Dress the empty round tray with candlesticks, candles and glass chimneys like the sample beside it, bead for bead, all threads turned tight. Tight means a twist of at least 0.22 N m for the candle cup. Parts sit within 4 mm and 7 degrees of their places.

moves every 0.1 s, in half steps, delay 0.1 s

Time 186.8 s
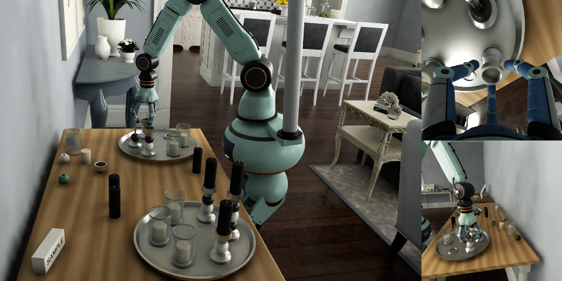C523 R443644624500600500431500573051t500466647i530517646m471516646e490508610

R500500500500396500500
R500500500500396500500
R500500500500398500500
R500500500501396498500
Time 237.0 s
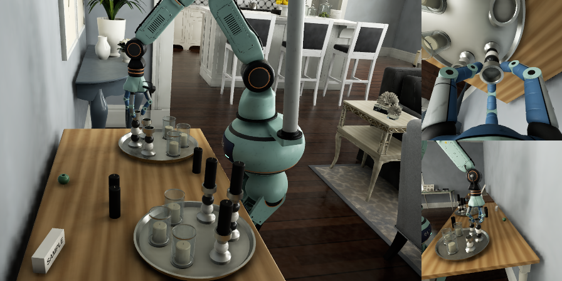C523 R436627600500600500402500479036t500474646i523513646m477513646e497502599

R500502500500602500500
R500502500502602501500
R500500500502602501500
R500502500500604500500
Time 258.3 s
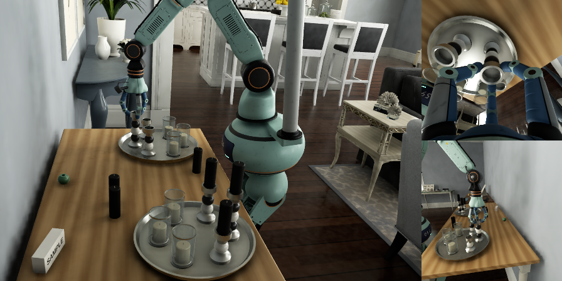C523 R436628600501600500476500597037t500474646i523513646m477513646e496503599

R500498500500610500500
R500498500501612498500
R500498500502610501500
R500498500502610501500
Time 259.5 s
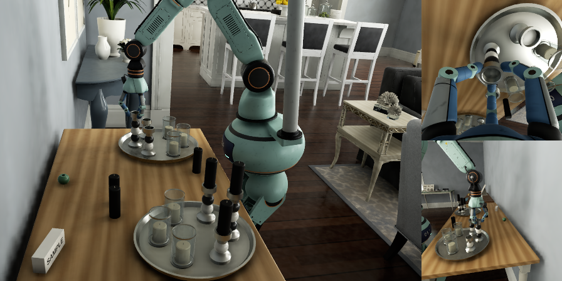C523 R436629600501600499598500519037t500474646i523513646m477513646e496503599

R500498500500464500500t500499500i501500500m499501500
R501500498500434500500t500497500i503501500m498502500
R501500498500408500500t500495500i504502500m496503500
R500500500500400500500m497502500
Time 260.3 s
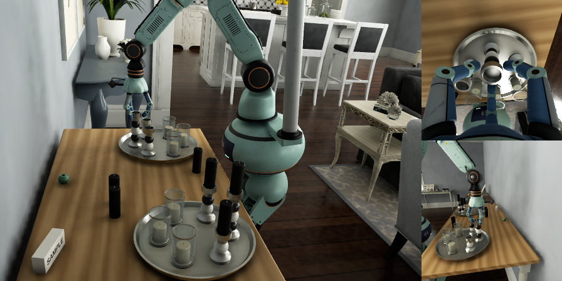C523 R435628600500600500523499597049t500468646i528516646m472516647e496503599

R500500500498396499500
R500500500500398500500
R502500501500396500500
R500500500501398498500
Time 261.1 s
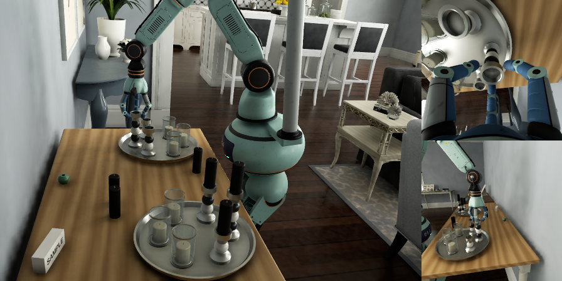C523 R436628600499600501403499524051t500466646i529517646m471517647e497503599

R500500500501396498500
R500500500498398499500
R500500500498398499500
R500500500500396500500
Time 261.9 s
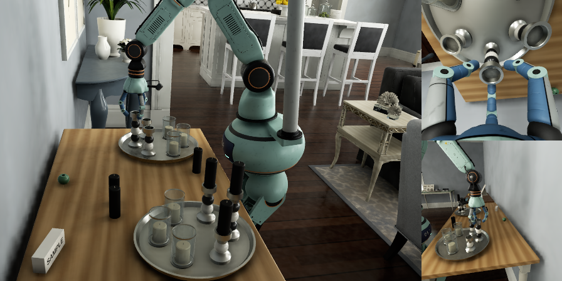C523 R436628600499600500476500403051t500466646i529517646m471517647e497503599

R500500500500398500500
R500500500500396500500
R500500500500396500500
R500500500500398500500
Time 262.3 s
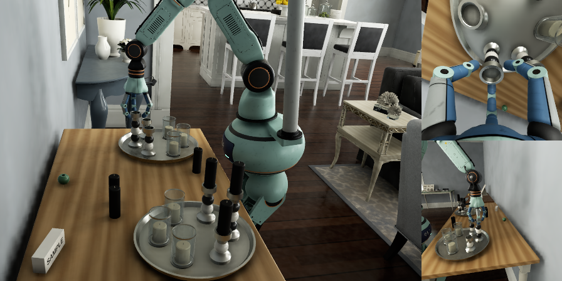C523 R436628600499600499551500414051t500466646i529517646m471517647e497503599

R500500500500400500500
R500500500500412500500
R500500500500436500500t500505500i496498500m505497500
Rt500511500i490495500m510494500
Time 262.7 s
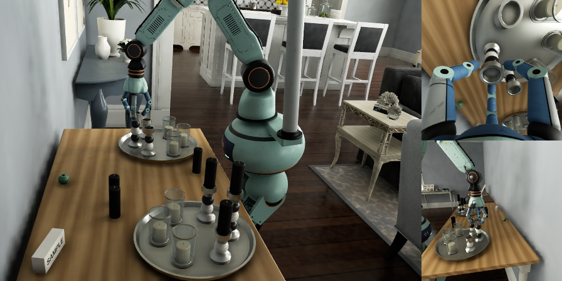C523 R436628600500600499594500466051t500466646i529517646m471517647e497503599

R500500500500508500500t500511501m510494500
R500500500500552500500t500505500i496498500m501499499
R500500500500586500500t500504498i494496497m507496496
R500502500500600500500t500510495i486492493m515491492
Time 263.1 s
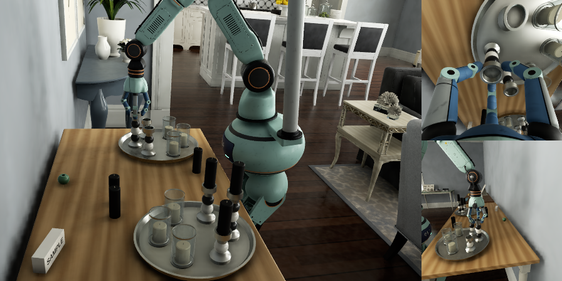C523 R435628600500600499586500449039t500473648i524514647m476514647e497503599

R500502500500602500500t500515493i480489490m520488490
R500500500500604500500
R500500500500604500500t500514494i481490491m518489491
R500498500500604500500
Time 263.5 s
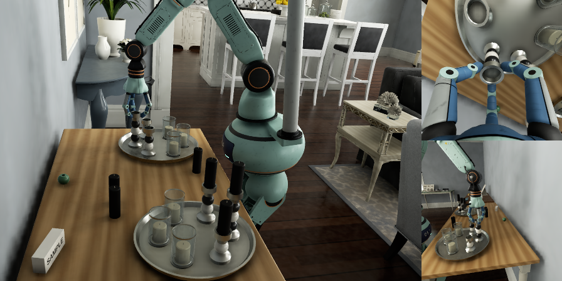C523 R435629600499600500525500403037t500474646i523513646m478513646e497503599

R500498500500600500500
R500500500500602500500
R501500498500604500500
R501498498500602500500
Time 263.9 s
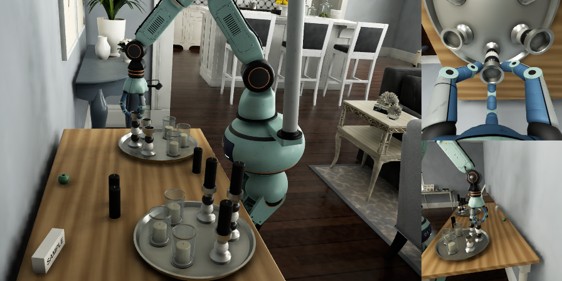C523 R435629600499600500451500413037t500474646i523513646m477513646e497503599

R500498500500602500500
R500500500500602500500
R500500500500602500500
R500498500500604500500
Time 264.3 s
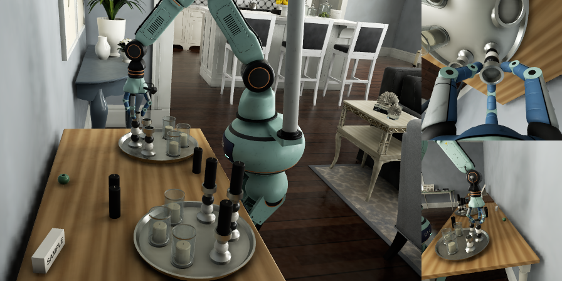C523 R436629600500600500404500472037t500473646i523513646m477513646e496503599

R501500498500602500500
R501500498502602501500
R500498500502598501500
R500498500500586500500
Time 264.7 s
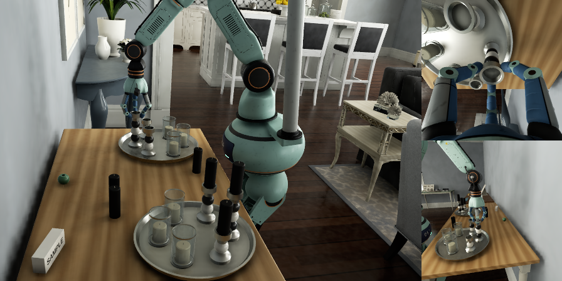C523 R436629600500600501412500547037t500474646i523513646m477513646e496503599

R500500500500570500500
R500500500500564500500
R500498500500562500500
R500498500500560500500
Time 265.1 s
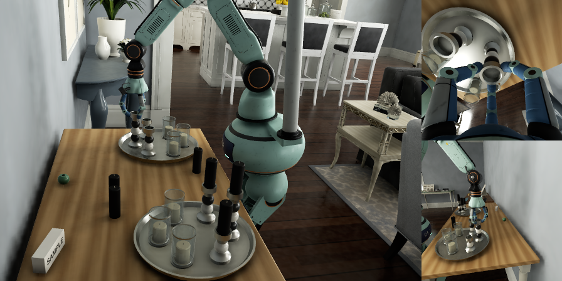C523 R436629600501600500448500585037t500474646i523513646m477513646e496503599

R500498500500560500500
R500498500502562501500
R500498500502562501500
R500498500499562502500
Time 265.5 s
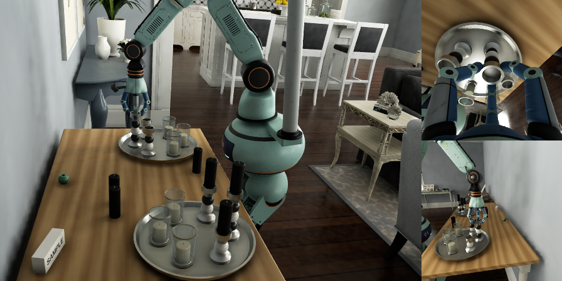C523 R436629600501600501491499600037t500473646i523513646m478513646e496503599

R500498500499560502500
R500498500500560500500
R498498499500562500500t500514494i481492491m517488492
R498498499500562500500
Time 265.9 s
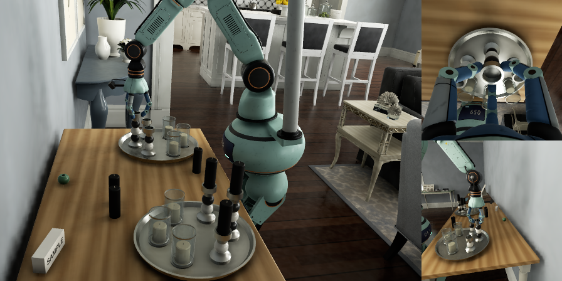C523 R436629600501600500536500593037t500473646i524512646m478514646e496503599

R500498500500560500500i480492491m516486492
R500498500500544500500
R499498502502530501500i478494491m514484492
R498500501502522501500
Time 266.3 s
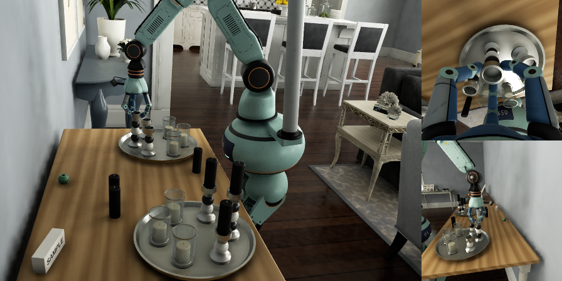C523 R436629600500600499567500574037t500473646i525511646m479516646e496503599

R500500500500498500500i477496491
Rm513483492
R500500500500498500500
hold
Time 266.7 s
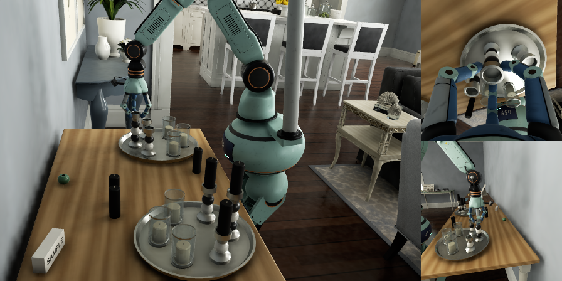C523 R436629600500600500568500573037t500473646i524512646m478515646e496503599

hold
Rt500513495i481493492m514488493
Rt500506498i490498497m506493497
Rt500499500i501500500m499500500
Rt500497500i502502500m498501500
Rt500496500i503503500m496502500
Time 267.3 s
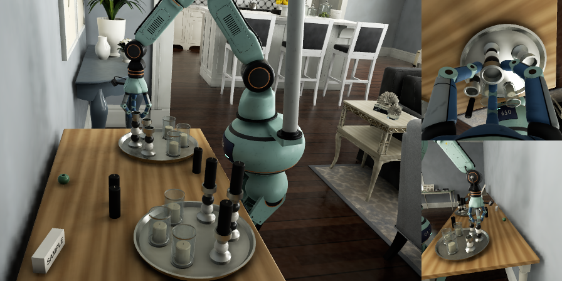C523 R436629600500600500568500573041t500471646i527512646m477516646e496503599

Rt500493500i505505500m492503500
Ri505505500m492502500
Ri503503500m495501500
hold
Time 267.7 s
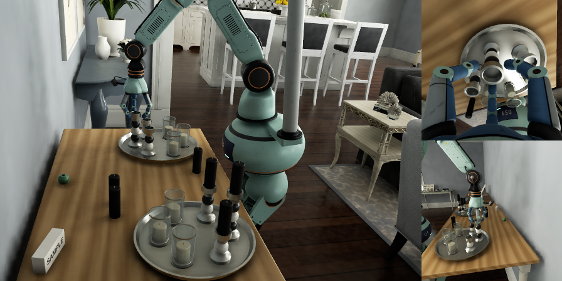C523 R436629600500600500569500573054t500465646i531517646m470518646e496503599

R500490500
R500474500
R510460495500490500500
R523454486500476500500t500501500i498500500m501498500
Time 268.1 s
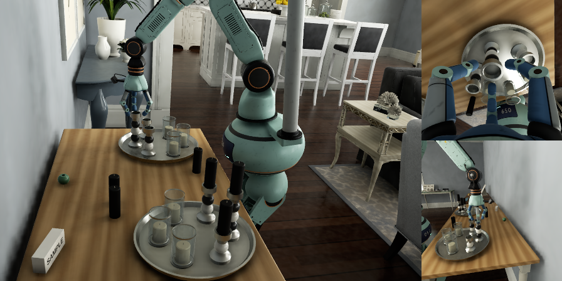C523 R436624599500600500566500575055t500465646i531517646m470518646e500500599

R539460474500468500500t500502500i496498499m503497499
R554472464500464500500t500500501i499500500m500499500
R564486458501464498500t500504500i495497499m505497499
R565494456501464498500t500500501i500500501m500500501
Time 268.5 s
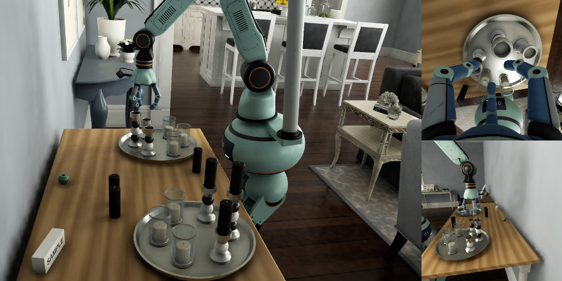C523 R448617592500600500545500589051t500466647i529516646m471516646e511494597

R565500456498466499500t500505499i495497499m505497499
R565504456498466499500t500499500i501501501m499501501
R567508457499464498500
R565510456501464498500
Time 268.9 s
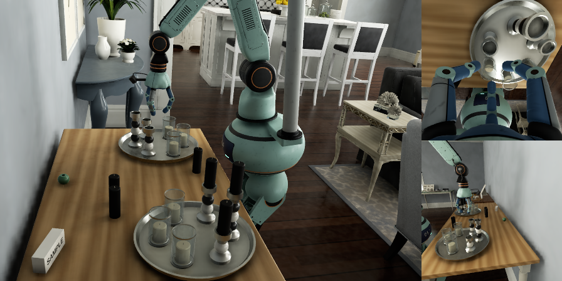C523 R462618582500600500519500598047t500467646i527516646m473516647e520491595

R562510458500466500500
R564512458498466499500
R564514458499464498500
R564518458499464498500
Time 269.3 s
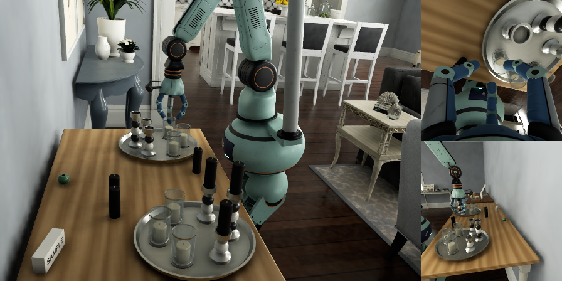C523 R476621573500600501492499600049t500467647i528516647m472516647e526489594

R562520458498464499500
R562520460498466499500
R562522460501466498500
R560524459501466498500
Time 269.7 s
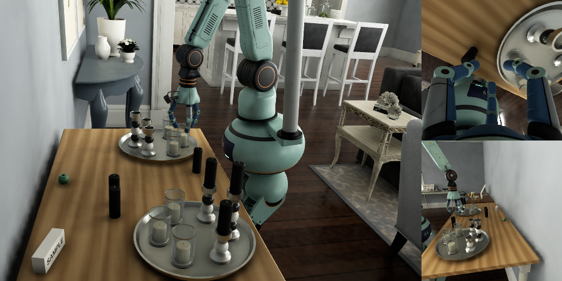C523 R490625564500600501466499594049t500467647i528516647m472516647e527489591

R555526462498464499500
R544526469498464499500
R531524480499464498500
R517520486499466498500
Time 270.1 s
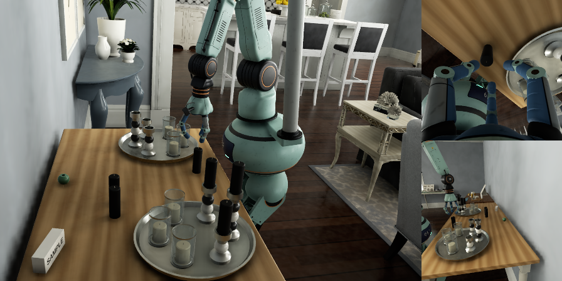C523 R500631557500600501442499581049t500467647i528516647m472516647e526490586

R506514493501476498500
R501504498500490500500
R500500500
hold
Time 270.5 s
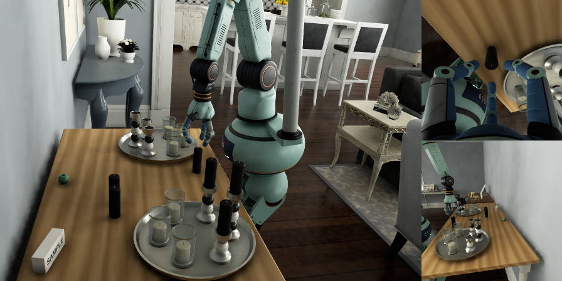C523 R501632556500600501433500574049t500467647i528516647m472516647e524491584

hold
hold
R501512498
R499522498
R499516498
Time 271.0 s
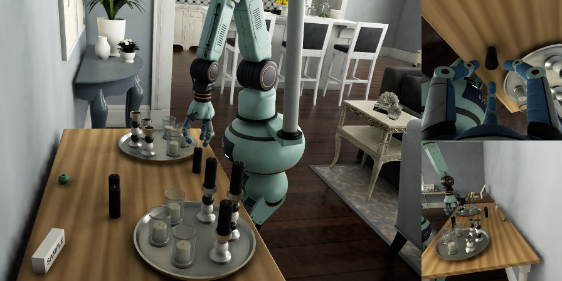C523 R501634556500600501433500574049t500467647i528516647m472516647e522492582

hold
hold
R500500500
hold
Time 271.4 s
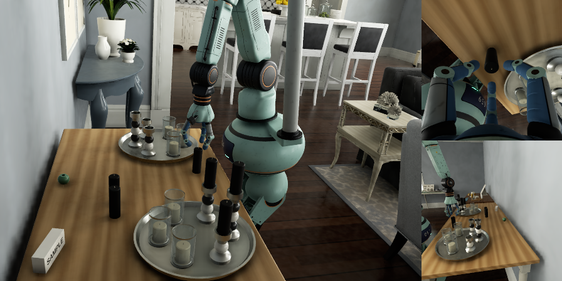C523 R501635555500600501433500574049t500467647i528516647m472516647e521492582

hold
R500502500
hold
hold
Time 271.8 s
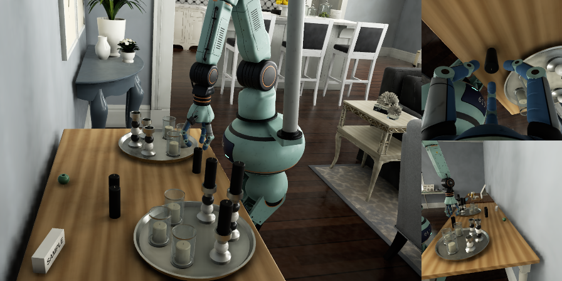C523 R501636555500600501433500574049t500467647i528516647m472516647e521492581

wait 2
R498498499498498499500
R498488499
R500478500
R502484501
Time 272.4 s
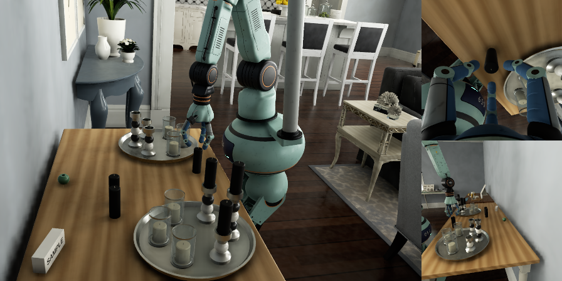C523 R500634555501600500433500574049t500467647i528516647m472516647e523491584

hold
hold
hold
hold
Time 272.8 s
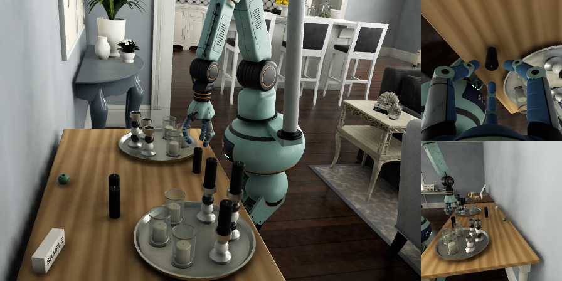C523 R501633555501600500433500574049t500467647i528516647m472516647e524491584

hold
R500502500
hold
hold
hold
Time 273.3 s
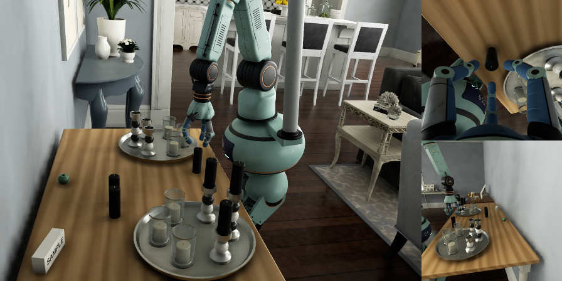C523 R501633555501600500433500574049t500467647i528516647m472516647e524491584

hold
hold
hold
R499498502
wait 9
R501500498
hold
hold
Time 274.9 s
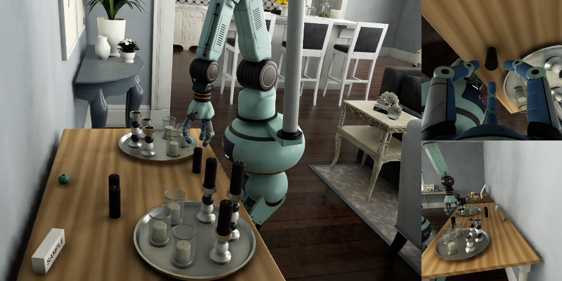C523 R501633555501600500433500574049t500467647i528516647m472516647e524491584

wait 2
R500502500
hold
R500502500
hold
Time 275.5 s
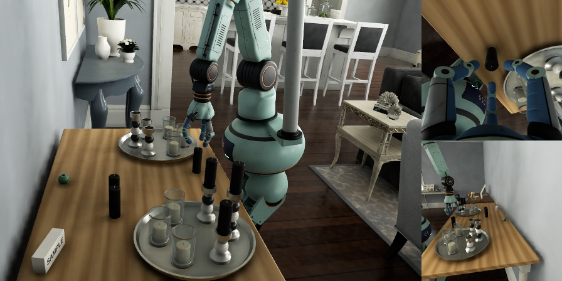C523 R501633555501600500433500574049t500467647i528516647m472516647e524491584

hold
hold
R500510500502500499500
R500520500505500497500
R498532499506500495500
